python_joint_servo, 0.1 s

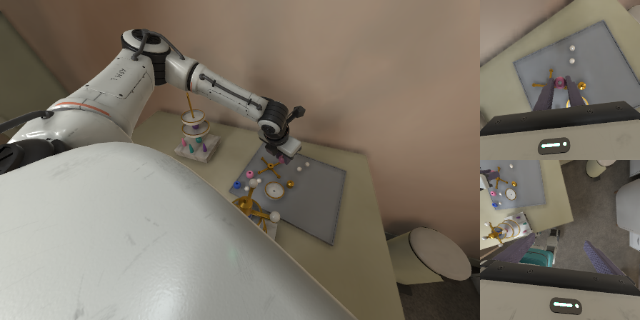R joints 157 38 -115 101 -37 102 -123, 325 -181 474, 0 0 -100, 0 -100 0, 128. L joints 100 50 -118 111 62 -57 71, 532 225 107, 44 -3 -90, -4 -100 1, 30. Torso joints 355. Base. Head 45 49. Camera 126 55 562, 47 46 -75, 70 -71 0
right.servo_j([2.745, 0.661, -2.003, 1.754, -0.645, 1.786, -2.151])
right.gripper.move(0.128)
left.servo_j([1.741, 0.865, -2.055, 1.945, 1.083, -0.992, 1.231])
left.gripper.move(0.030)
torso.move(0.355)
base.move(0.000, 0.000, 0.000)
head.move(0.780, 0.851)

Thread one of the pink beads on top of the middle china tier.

right.servo_j([2.746, 0.662, -2.003, 1.756, -0.645, 1.786, -2.150])
left.servo_j([1.816, 1.012, -2.051, 2.015, 1.143, -1.042, 1.140])
left.gripper.move(0.022)
